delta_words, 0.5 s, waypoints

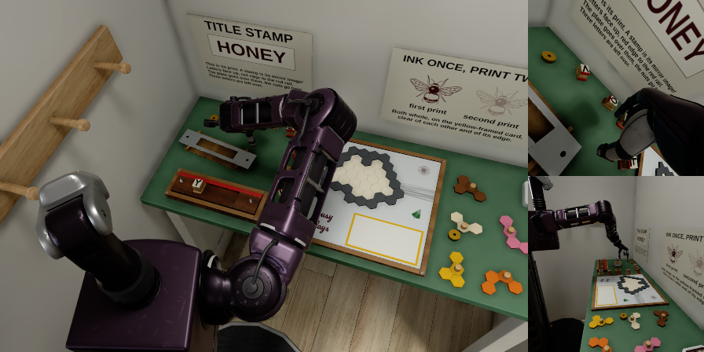R -109 899 715, 7 100 -3, 32 1 95, 31, tips 13 9 105, 12 69 105, 6 37 62, -8 34 56, -18 33 50. Base. Camera 980, -9 84 54, 99 10 0

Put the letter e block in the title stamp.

R right 86 down 27 away 63 ccw 1 tipright 4t500500500i500500500m500500500r500500500l500500500
